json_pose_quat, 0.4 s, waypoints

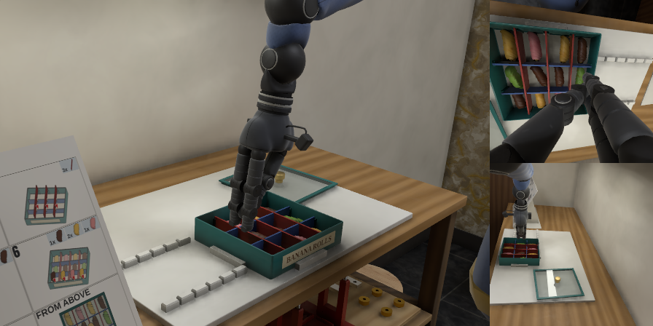R 614 -19 94, 0 17 -99, 0 99 17, 0, tips 0 26 173, 15 31 192, -15 30 192. Base. Camera -30 718 533, 63 -69 -34, -72 -69 5
{"arm": {"position": [0.614, -0.019, 0.094], "rotation": [0.002, 0.001, 0.996, 0.085], "gripper": 0.000, "thumb": [0.000, 0.026, 0.173], "index": [0.015, 0.031, 0.192], "middle": [-0.015, 0.030, 0.192]}, "base": [0.000, 0.000, 0.000]}

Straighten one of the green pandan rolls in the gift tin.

{"arm": {"position": [0.614, -0.016, 0.088], "rotation": [0.019, 0.000, 0.996, 0.088], "thumb": [0.000, 0.043, 0.157], "index": [0.015, 0.019, 0.191], "middle": [-0.015, 0.021, 0.191]}}
